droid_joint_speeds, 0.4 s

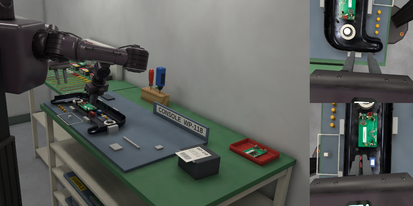R joints 62 79 -77 130 -57 -8 74, 386 -199 89, 21 37 -91, 87 -49 0, 6. L joints 106 22 -119 83 -59 35 29, 509 53 131, -20 -28 -94, -81 59 0, 30. Torso joints 772. Base. Camera -1024 -943 664, 90 26 -34, 29 -95 4

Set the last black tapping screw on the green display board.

[0.09, -0.48, -0.21, -0.25, 0.05, -0.31, 0.34, 1.00, 0.00, 0.00, 0.01, 0.01, 0.00, -0.01, 0.01, 0.72, 0.001, 0.000, 0.000, 0.000]
